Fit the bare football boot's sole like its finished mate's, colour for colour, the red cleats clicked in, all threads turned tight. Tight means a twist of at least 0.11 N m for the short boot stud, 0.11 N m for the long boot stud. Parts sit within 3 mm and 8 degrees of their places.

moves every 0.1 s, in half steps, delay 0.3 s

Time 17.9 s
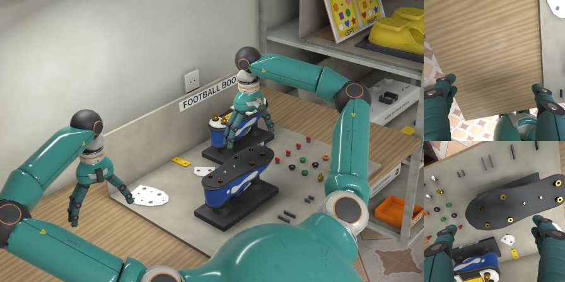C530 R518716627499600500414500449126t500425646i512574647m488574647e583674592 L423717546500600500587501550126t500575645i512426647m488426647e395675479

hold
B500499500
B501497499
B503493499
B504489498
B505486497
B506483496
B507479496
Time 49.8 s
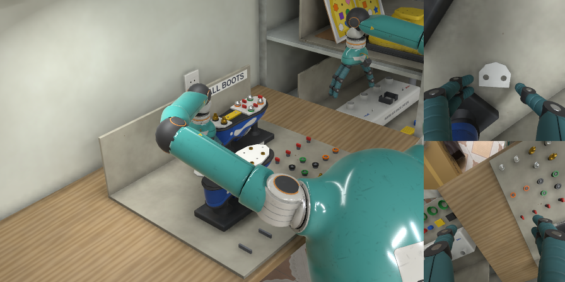C530 R606716697500600500408500460126t500425646i512574647m488574647e666674655 L482756659501600500400501505071t500545645i512456647m488456647e468691587

hold
hold
L500518500500500503500
L500534500
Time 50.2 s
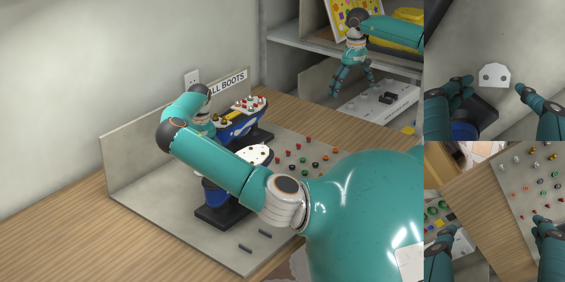C530 R606716697499600500408500460126t500425646i512574647m488574647e666673655 L482756659501600500400501505071t500545645i512456647m488456647e468691587

L500530500
L499516502
L500508500
L500504500
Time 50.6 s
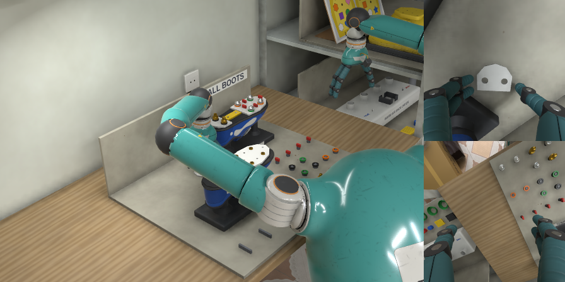C530 R606716697500600500408500460126t500425646i512574647m488574647e666673655 L482761659499600500400499505071t500545645i512456647m488456647e467693587

hold
hold
hold
Lt500495500i500505500m500505500
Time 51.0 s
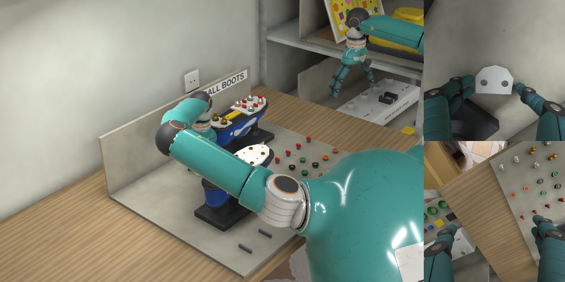C530 R606716697499600500408500460126t500425646i512574647m488574647e666673655 L482762659499600500400499505071t500545645i512456647m488456647e467693587

hold
Lt500495500i500505500m500505500
Lt500495500i500505500m500505500
Lt500495500i500505500m500505500
Lt500495500i500505500m500505500
Lt500495500i500505500m500505500
Lt500495500i500499500m500500499
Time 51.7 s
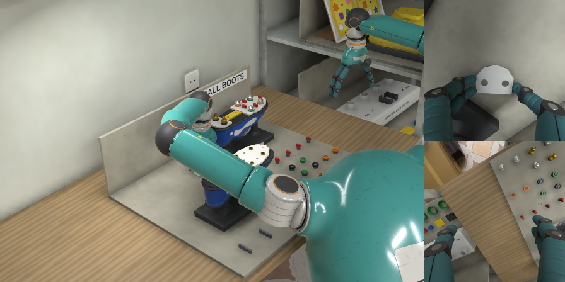C530 R606716697499600500408500460126t500425646i512574647m488574647e666673655 L482762659499600500400499505058t500538645i512463647m488463647e467693587

Lt500495500m500499500
Lt500495500
Lt500495500
Lt500495500
Lt500498500i500502500m500502500
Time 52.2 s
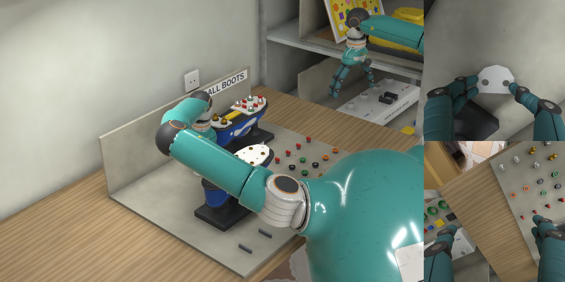C530 R606716697499600500408500460126t500425646i512574647m488574647e666673655 L482762659499600500400499505051t500532645i512464647m488464647e467693587

Lt500495498i500505499m500505499
Lt500492498i500508499m500508499
Lt500492498
hold
hold
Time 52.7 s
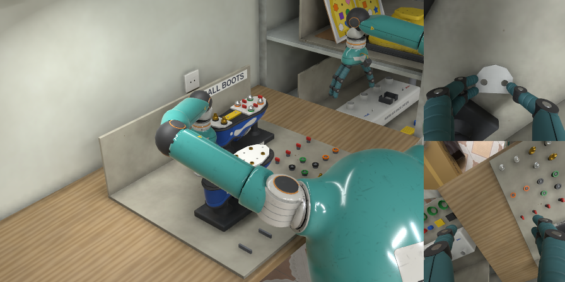C530 R606716697499600500408500460126t500425646i512574647m488574647e666673655 L482762659499600500400499505047t500530645i512466646m488466646e467693587

hold
L500502500
L500500500
L500498500
L500494500
L500486500
L500474500500502500500
L501462496
L502444484500506500500
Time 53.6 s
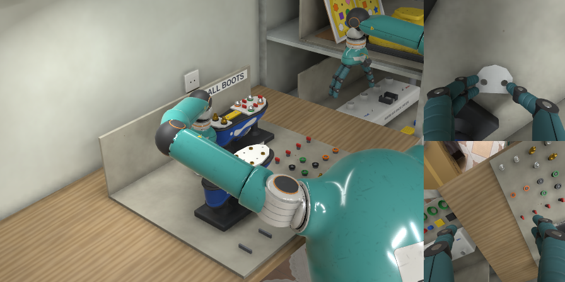C530 R606716697500600500408500460126t500425646i512574647m488574647e666673655 L482761659499600500400499505047t500529645i512465646m488466647e467692587

L506428469500514500500
L509422449500520500500
L511422436499522502500
L511428426497524500500e486470439
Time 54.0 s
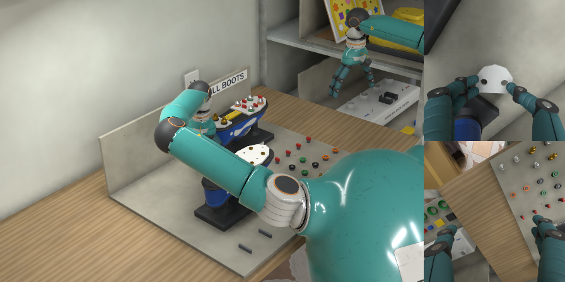C530 R606716697499600500408500460126t500425646i512574647m488574647e666673655 L482751657499600500400499509047t500529645i512465646m488466647e467690585

L513434420498526499500e485474433
L514440415498526499500
L514444413498526499500
L512450411497524500500
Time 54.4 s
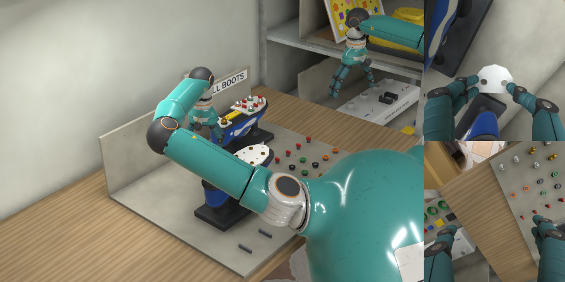C530 R606716697499600500408500460126t500425646i512574647m488574647e666674655 L485733640499600500404499529047t500529645i512465646m488466647e463682569

L515454408497524500500
L516460407498526499500
L516470404498526499500
L515486411498526499500
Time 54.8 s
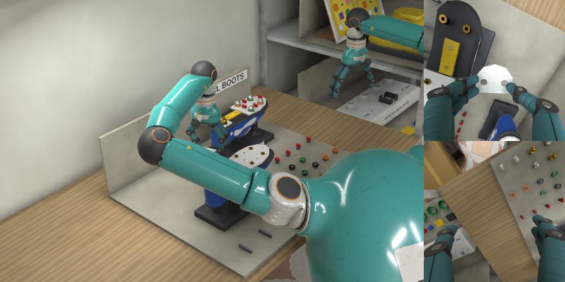C530 R606716697499600500408500460126t500425646i512574647m488574647e666674655 L488723623499600500410499544047t500529645i512465646m488466647e460681558

L512500421498524499500
L509518442498520499500
L506530462498516499500
L503530482497510500500
